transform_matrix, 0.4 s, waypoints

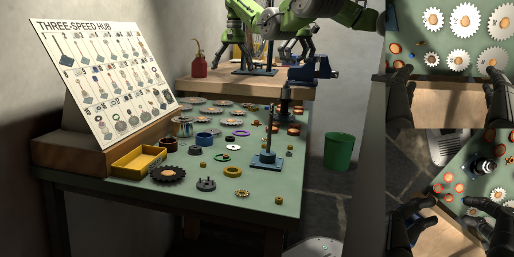R 320 -43 989, 0 0 -100, 13 99 0, 42, tips 18 -29 131, 18 29 131, -18 29 131, -18 -29 131. L 519 97 963, 0 0 -100, 79 62 0, 126, tips 18 74 147, 18 -74 147, -18 -74 147, -18 74 147. Base. Camera -486 950 1111, 80 -53 -30, -55 -84 1
right matrix: -0.992 0.127 -0.003 0.320 0.127 0.992 -0.001 -0.043 0.002 -0.002 -1.000 0.989; gripper: 0.042; thumb: 0.018 -0.029 0.131; index: 0.018 0.029 0.131; middle: -0.018 0.029 0.131; ring: -0.018 -0.029 0.131
left matrix: -0.615 0.788 -0.003 0.519 0.788 0.615 0.001 0.097 0.002 -0.001 -1.000 0.963; gripper: 0.126; thumb: 0.018 0.074 0.147; index: 0.018 -0.074 0.147; middle: -0.018 -0.074 0.147; ring: -0.018 0.074 0.147
base: 0.000 0.000 0.000

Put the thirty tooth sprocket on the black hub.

right matrix: -0.992 0.127 -0.001 0.319 0.127 0.992 -0.003 -0.043 0.000 -0.003 -1.000 0.989; gripper: 0.043; thumb: 0.018 -0.029 0.130
left matrix: -0.616 0.788 -0.001 0.518 0.788 0.616 -0.001 0.097 0.000 -0.001 -1.000 0.964
base: 0.013 -0.003 -0.046
